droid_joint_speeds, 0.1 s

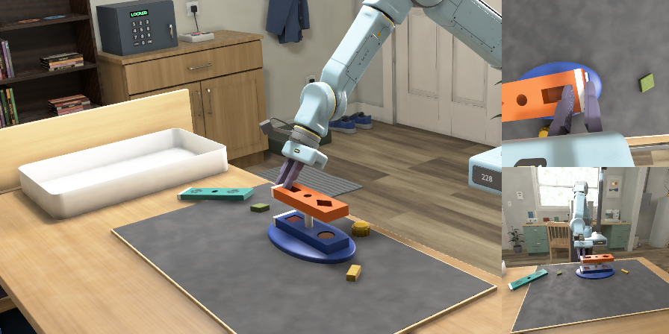R joints 20 45 4 95 65 10 96, 704 -171 918, 62 -2 -79, -3 -100 0, 16. Torso joints 518. Camera 1510 968 1437, -51 -80 -33, -82 56 -8

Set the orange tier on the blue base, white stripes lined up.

[0.24, 0.13, 0.33, 0.00, 0.26, -0.24, -0.31, 1.00, -0.002]
